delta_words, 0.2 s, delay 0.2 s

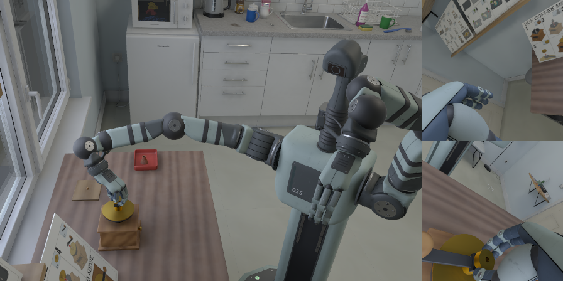R -247 857 945, 2 100 0, 88 -1 -47, 20, tips 13 21 104, 20 54 105, 5 53 104, -8 34 52. L 263 518 592, 0 100 0, 57 0 82, 81, tips 13 10 103, 18 -89 104, 3 -89 105, -11 -90 102. Base. Camera 1023, 4 54 84, 100 -7 0

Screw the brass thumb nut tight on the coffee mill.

R right 0 cw 16 close 16t502515496i498488496m500492497r500500497 L right 0 tipaway 0
